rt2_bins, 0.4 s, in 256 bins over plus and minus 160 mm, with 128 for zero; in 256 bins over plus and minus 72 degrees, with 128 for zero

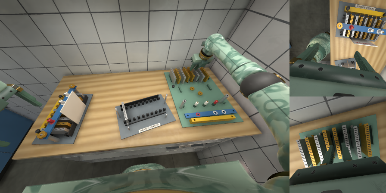R 684 -403 98, 31 0 -95, 0 -100 0, 24. L 301 343 248, 1 0 -100, 98 -18 1, 110. Base. Camera 152 -7 516, 61 -6 -79, -10 -100 0

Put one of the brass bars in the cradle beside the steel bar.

0 127 130 102 128 128 128 199 128 128 128 128 128 128 0 128 128 128
